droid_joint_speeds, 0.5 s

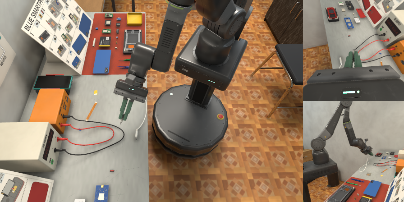R joints 20 46 119 -33 -35 -6, 536 -158 117, 74 6 -67, 27 -94 20, 5. Torso joints 488. Base. Camera 799 92 751, -49 -26 -83, -49 87 2

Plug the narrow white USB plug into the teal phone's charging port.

[-0.21, -0.11, -0.07, 1.14, 0.16, -0.85, 1.00, 0.000, 0.000, 0.000, 0.000]
